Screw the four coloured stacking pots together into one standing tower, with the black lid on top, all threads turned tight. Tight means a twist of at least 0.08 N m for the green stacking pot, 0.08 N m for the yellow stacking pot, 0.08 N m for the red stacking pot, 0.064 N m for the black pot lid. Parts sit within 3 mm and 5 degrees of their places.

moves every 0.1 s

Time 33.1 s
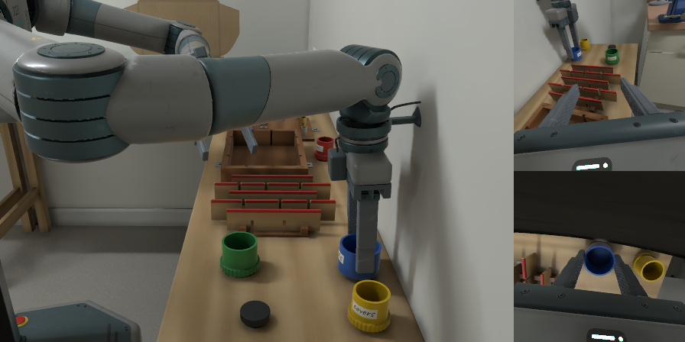C525 R538601396507600500500500400059e456531360 L487586457531541414406500466085e444556597

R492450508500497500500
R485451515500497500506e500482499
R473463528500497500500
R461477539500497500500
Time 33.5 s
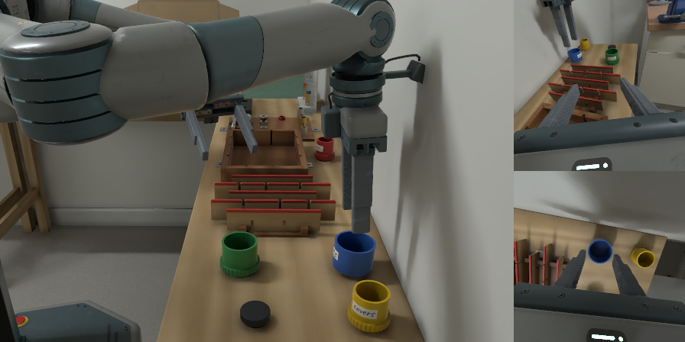C525 R535586400508600500503500400055e455526358 L487585457531541414406500466085e444556597

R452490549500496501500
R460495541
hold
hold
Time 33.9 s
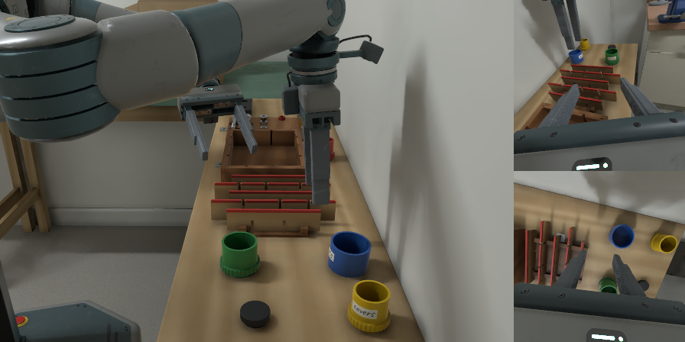C525 R522583412508600500506500400055e453526357 L487586457531541414406500466085e444556597

hold
hold
R499499500500500500507
R501500498
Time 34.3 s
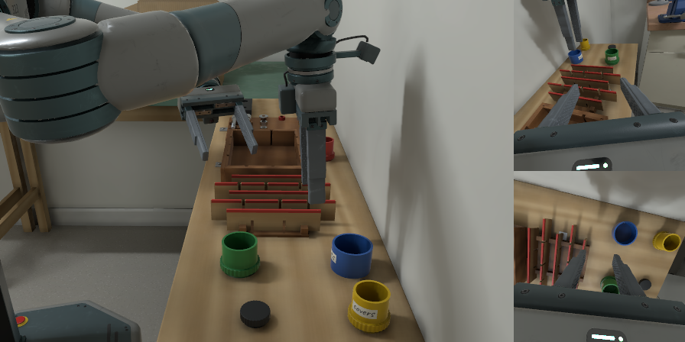C525 R522584413507600501506500400062e453526357 L487586457531541414406500466085e444556597

R505502494500501500506
R515508485500502501500
R525515475500504502506
R532519468500504502500
